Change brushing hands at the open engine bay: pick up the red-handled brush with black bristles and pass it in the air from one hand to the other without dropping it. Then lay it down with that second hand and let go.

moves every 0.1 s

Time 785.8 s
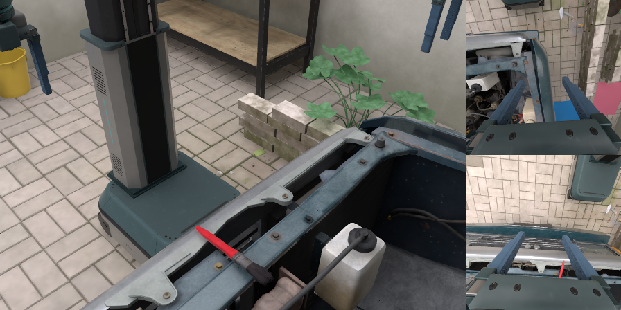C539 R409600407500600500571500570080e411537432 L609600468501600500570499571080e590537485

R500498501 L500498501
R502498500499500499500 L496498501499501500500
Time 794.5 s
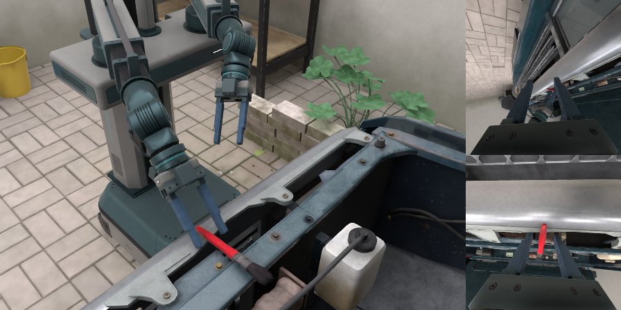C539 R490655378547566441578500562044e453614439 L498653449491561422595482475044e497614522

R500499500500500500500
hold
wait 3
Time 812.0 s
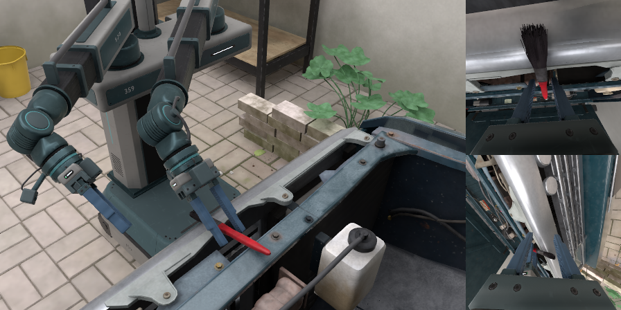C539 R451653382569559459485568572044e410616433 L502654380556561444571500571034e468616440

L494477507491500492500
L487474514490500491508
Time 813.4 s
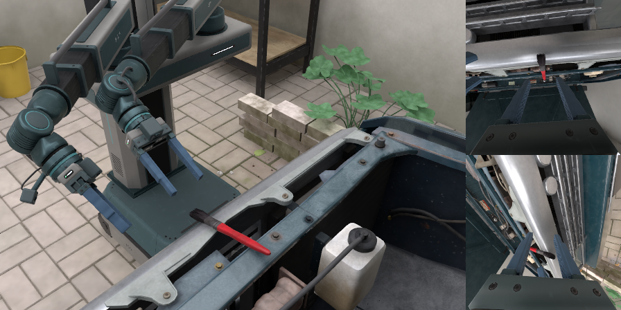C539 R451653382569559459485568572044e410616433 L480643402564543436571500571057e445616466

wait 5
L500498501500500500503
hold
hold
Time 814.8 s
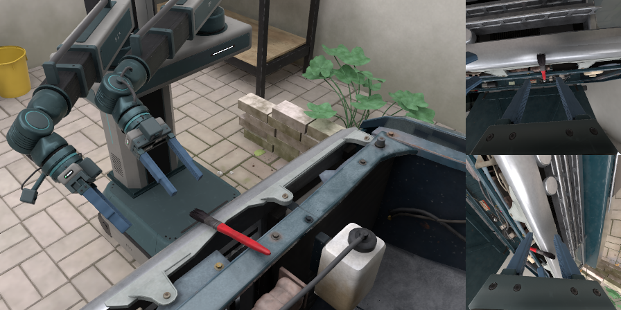C539 R451653382569559459485568572044e410616433 L480643402564543437571500571054e445616466

hold
L500499501
done
